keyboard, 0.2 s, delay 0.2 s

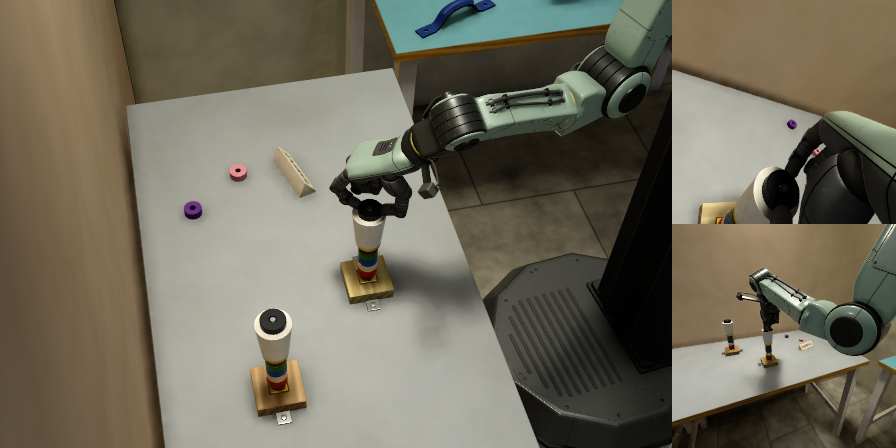R 68 1223 1050, 0 100 0, -94 0 35, 19, tips 20 30 129, 24 82 130, 8 54 75, -14 51 67. Camera 2228, 1 77 64, 100 -1 0

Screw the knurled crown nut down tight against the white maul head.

> x2 thumb -7 -20 7 index -1 17 7
